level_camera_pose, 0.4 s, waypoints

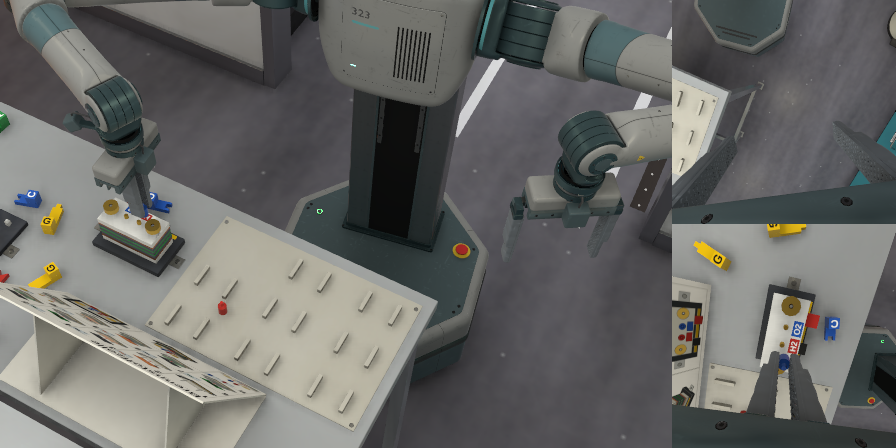R -318 1296 961, 1 100 0, 41 0 91, 14. L 365 1187 803, 0 100 0, 100 0 8, 128. Base. Camera 2279, 2 81 58, 100 -2 0
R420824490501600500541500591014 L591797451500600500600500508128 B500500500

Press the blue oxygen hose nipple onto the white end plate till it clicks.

R411828494500600500547500588007 B501500500
